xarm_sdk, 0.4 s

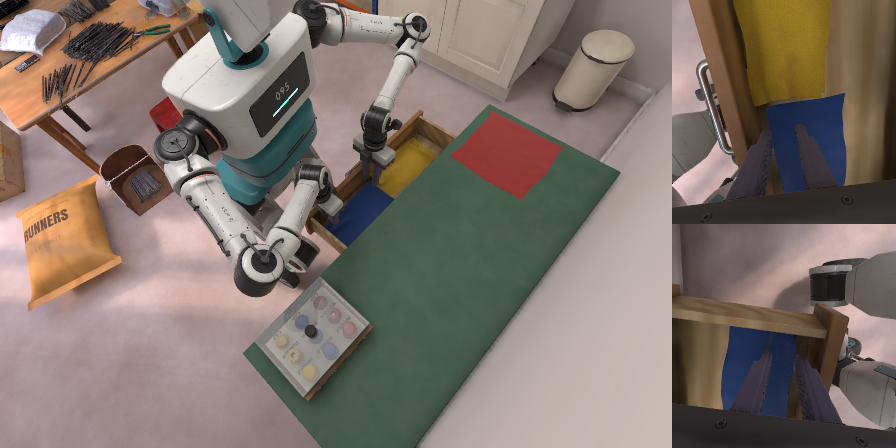R 258 -54 733, 1 9 -100, -98 20 1, 31. L 297 134 732, -3 -10 -99, 98 -20 0, 31. Base. Camera 631 -427 1702, -32 33 -89, 84 54 -10
right.set_servo_cartesian([258.4, -54.2, 732.8, 179.5, 5.4, -101.8])
right.set_gripper_position(206)
left.set_servo_cartesian([297.2, 134.1, 732.1, -179.8, 6.0, 78.3])
left.set_gripper_position(206)
base.move(0.0, 0.0, 0.0)

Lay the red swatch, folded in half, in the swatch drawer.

right.set_servo_cartesian([264.0, -54.5, 780.0, 179.6, 5.4, -101.8])
right.set_gripper_position(332)
left.set_servo_cartesian([302.1, 131.8, 779.5, -179.8, 5.7, 78.3])
left.set_gripper_position(288)
base.move(-0.1, -0.1, 0.0)
